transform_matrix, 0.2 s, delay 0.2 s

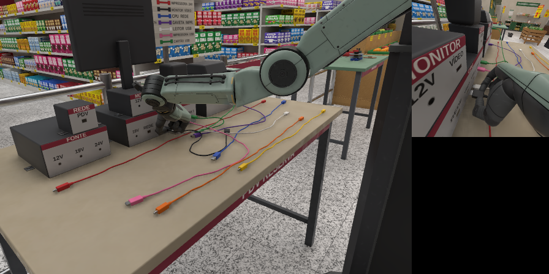R 150 -726 22, -4 -49 -87, -100 7 1, 5, tips 22 38 128, 25 72 131, 8 53 77, -14 51 69. Base. Camera 760 -28 365, -71 -60 -37, -64 77 -3
matrix: -0.059 -0.997 -0.044 0.150 -0.867 0.073 -0.492 -0.726 0.494 0.009 -0.869 0.022; gripper: 0.005; thumb: 0.022 0.038 0.128; index: 0.025 0.072 0.131; middle: 0.008 0.053 0.077; ring: -0.014 0.051 0.069
base: 0.000 0.000 0.000

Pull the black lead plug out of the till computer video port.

matrix: -0.052 -0.998 -0.039 0.149 -0.867 0.064 -0.494 -0.720 0.495 0.008 -0.869 0.022; gripper: 0.000; thumb: 0.025 0.059 0.117; index: 0.028 0.050 0.118; middle: 0.008 0.054 0.076; ring: -0.014 0.051 0.067
